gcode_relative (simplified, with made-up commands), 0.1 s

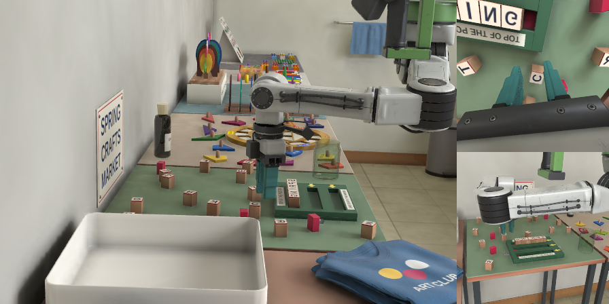R 714 271 60, 0 0 -100, -33 94 0, 35. Base. Camera 769 1767 508, 2 -97 -24, -100 -3 3

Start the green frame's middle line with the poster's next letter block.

G91 G1 X5.2 Y1.9 Z-1.1 A-0.3 B0.1 C-5.3 S34.6
